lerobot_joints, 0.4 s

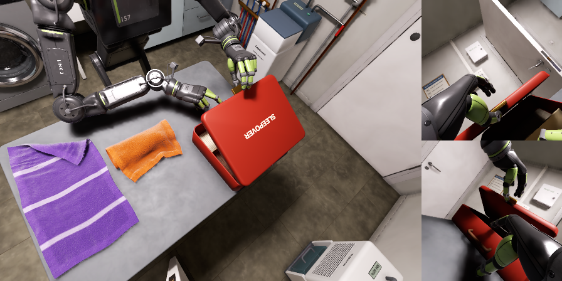R joints 35 25 -74 116 -26 -47 68, 444 84 69, 56 42 -72, 58 42 70, 96, tips 15 -12 123, 25 98 127, 6 105 125, -10 40 66, -22 40 59. L joints 26 42 -30 133 2 -49 46, 515 133 229, 75 -25 -62, -58 20 -79, 43, tips 15 -18 125, 23 -75 125, 6 -75 125, -10 -41 66, -21 -39 60. Torso joints 429. Base. Camera 766 -305 737, -26 39 -88, 61 77 16
{"right_j1.pos": 35.3, "right_j2.pos": 25.2, "right_j3.pos": -73.7, "right_j4.pos": 116.4, "right_j5.pos": -26.2, "right_j6.pos": -46.8, "right_j7.pos": 67.8, "right_grip.pos": 100, "right_thumb_x.pos": 15.4, "right_thumb_y.pos": -12.0, "right_thumb_z.pos": 122.8, "right_index_x.pos": 25.3, "right_index_y.pos": 97.7, "right_index_z.pos": 126.8, "right_middle_x.pos": 6.2, "right_middle_y.pos": 104.8, "right_middle_z.pos": 125.5, "right_ring_x.pos": -10.0, "right_ring_y.pos": 40.4, "right_ring_z.pos": 65.8, "right_little_x.pos": -21.6, "right_little_y.pos": 39.6, "right_little_z.pos": 59.0, "left_j1.pos": 25.9, "left_j2.pos": 41.8, "left_j3.pos": -30.3, "left_j4.pos": 133.0, "left_j5.pos": 1.7, "left_j6.pos": -49.4, "left_j7.pos": 46.2, "left_grip.pos": 45, "left_thumb_x.pos": 15.3, "left_thumb_y.pos": -17.5, "left_thumb_z.pos": 124.5, "left_index_x.pos": 23.4, "left_index_y.pos": -75.4, "left_index_z.pos": 125.2, "left_middle_x.pos": 6.0, "left_middle_y.pos": -75.3, "left_middle_z.pos": 125.1, "left_ring_x.pos": -9.8, "left_ring_y.pos": -40.6, "left_ring_z.pos": 65.6, "left_little_x.pos": -21.5, "left_little_y.pos": -38.8, "left_little_z.pos": 59.6, "t1.pos": 429.2, "forward.pos": 0.0, "left.pos": 0.0, "turn_left.pos": 0.0}

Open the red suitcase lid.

{"right_j1.pos": 39.6, "right_j2.pos": 35.9, "right_j3.pos": -73.4, "right_j4.pos": 129.9, "right_j5.pos": -10.1, "right_j6.pos": -58.6, "right_j7.pos": 64.6, "right_grip.pos": 100, "right_thumb_x.pos": 15.3, "right_thumb_y.pos": -13.3, "right_thumb_z.pos": 122.6, "right_index_x.pos": 23.3, "right_index_y.pos": 105.7, "right_index_z.pos": 124.2, "right_middle_x.pos": 6.2, "right_middle_y.pos": 107.7, "right_middle_z.pos": 124.6, "right_ring_x.pos": -10.1, "right_ring_y.pos": 40.4, "right_ring_z.pos": 66.1, "right_little_x.pos": -21.5, "right_little_y.pos": 38.6, "right_little_z.pos": 59.3, "left_j1.pos": 50.0, "left_j2.pos": 38.0, "left_j3.pos": -33.4, "left_j4.pos": 123.1, "left_j5.pos": 19.8, "left_j6.pos": -62.6, "left_j7.pos": 40.0, "left_grip.pos": 43, "left_thumb_x.pos": 14.8, "left_thumb_y.pos": -19.4, "left_thumb_z.pos": 124.4, "left_index_x.pos": 23.1, "left_index_y.pos": -75.3, "left_index_z.pos": 125.1, "left_middle_x.pos": 5.9, "left_middle_y.pos": -75.2, "left_middle_z.pos": 125.1, "left_ring_x.pos": -9.9, "left_ring_y.pos": -40.7, "left_ring_z.pos": 65.0, "left_little_x.pos": -21.3, "left_little_y.pos": -38.7, "left_little_z.pos": 59.6, "t1.pos": 429.5, "forward.pos": 0.2, "left.pos": 0.1, "turn_left.pos": 0.0}
